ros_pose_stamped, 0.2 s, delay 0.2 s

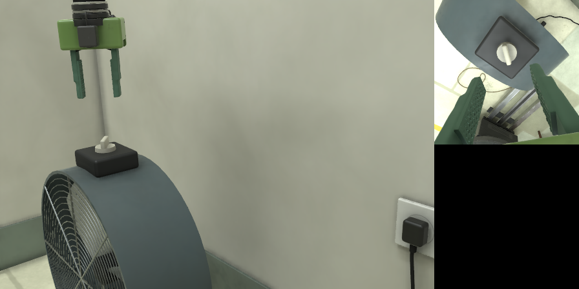R 931 139 628, 0 0 -100, 54 -84 0, 56. Camera 290 -532 788, 81 52 -28, 53 -85 -4
pose: {position: {x: 0.9310, y: 0.1387, z: 0.6282}, orientation: {x: -0.959, y: -0.282, z: 0.000, w: 0.001}}
gripper: {position: 0.0559}

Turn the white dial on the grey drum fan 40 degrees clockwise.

finished: true
